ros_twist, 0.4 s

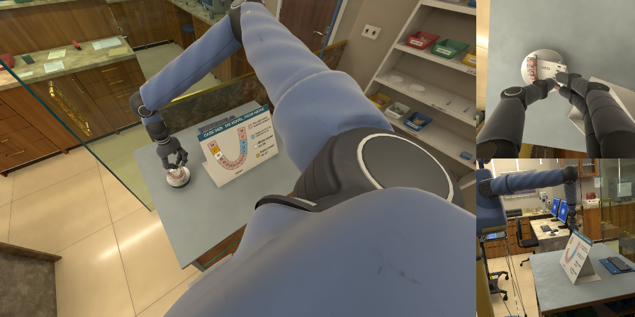R 702 -223 993, -2 -5 -100, 11 -99 5, 3, tips 0 -13 177, 15 9 177, -15 17 179. Base. Head -45 52. Camera 112 -60 1730, 43 -43 -79, -71 -71 0

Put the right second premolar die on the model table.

twist: {linear: {x: 0.004, y: 0.002, z: -0.009}, angular: {x: -0.01, y: 0.05, z: 0.02}}
gripper: {position: 0.000}
thumb: {thumb_x: 0.000, thumb_y: 0.000, thumb_z: 0.000}
index: {index_x: 0.000, index_y: 0.000, index_z: 0.000}
middle: {middle_x: 0.000, middle_y: 0.000, middle_z: 0.000}
cmd_vel: {linear: {x: 0.000, y: 0.000}, angular: {z: 0.000}}
head: {pan: 0.00, tilt: 0.00}
